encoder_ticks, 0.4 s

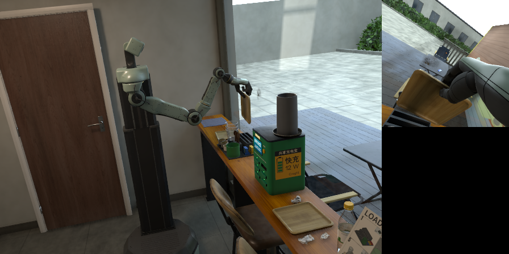R joints -91 56 94 -2 -97 8, 46 746 382, -6 29 -96, 11 95 28, 2, tips 20 45 148, 30 66 150, 8 66 150, -14 51 68. Torso joints 672. Base. Camera 2092 13 881, -94 15 -31, 19 98 -11
1009,2682,3122,2028,947,2136,2,20,45,148,30,66,150,8,66,150,-14,51,68,672,0,0,2048

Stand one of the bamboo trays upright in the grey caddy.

999,2677,3113,2031,971,2065,0,23,68,139,28,53,145,7,56,145,-13,51,68,672,0,0,2048
